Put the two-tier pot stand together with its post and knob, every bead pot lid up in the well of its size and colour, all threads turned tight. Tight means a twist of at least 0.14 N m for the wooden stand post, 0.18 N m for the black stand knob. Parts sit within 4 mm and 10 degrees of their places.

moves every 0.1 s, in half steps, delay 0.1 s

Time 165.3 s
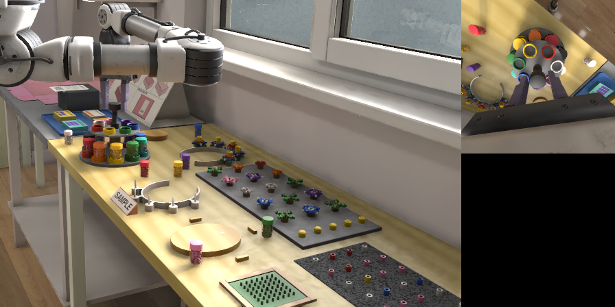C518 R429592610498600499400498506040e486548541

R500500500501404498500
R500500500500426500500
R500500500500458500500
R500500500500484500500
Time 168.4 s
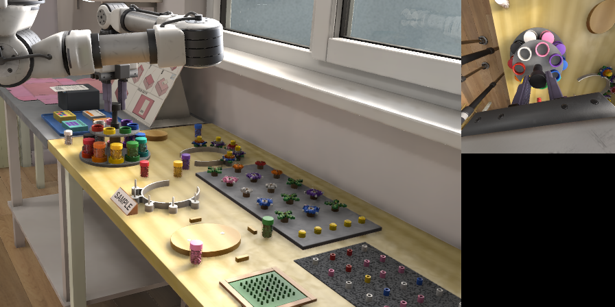C518 R429592610499600500584501555030e485537539

R499502504499614502500
R499502504499614502500
R499502504500614503500e497480497
R499502504502614501500
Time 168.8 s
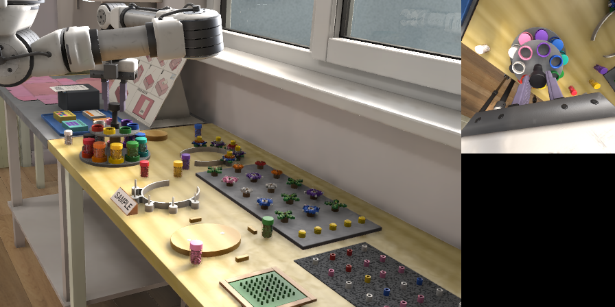C518 R429592610499600499597500475030e485532539

R499502504500614500500e497476497
R502502504500614500500
R502502504500616500500e495472496
R502502504500616500500
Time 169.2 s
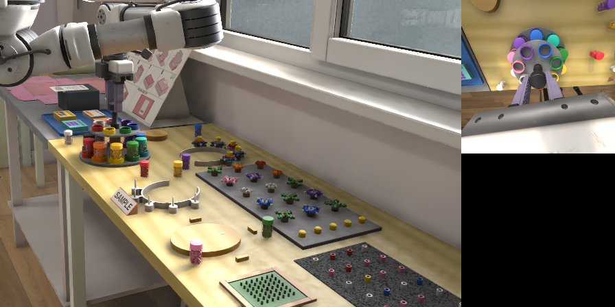C518 R429592610498600499547500412030e484526539

R502502504501614498500e491466498
R500502503501610498500
R502502501498596499500
R502502501500576500500e493476499
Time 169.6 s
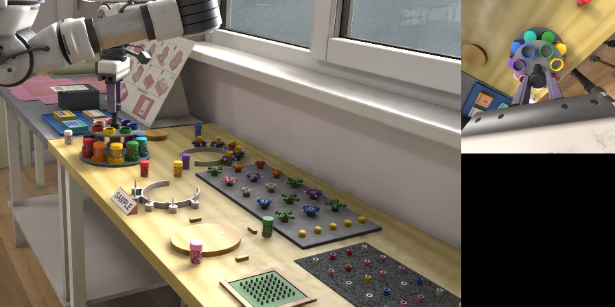C518 R429592610498600499462499408030e482521538

R502502501500544500500
hold
hold
hold
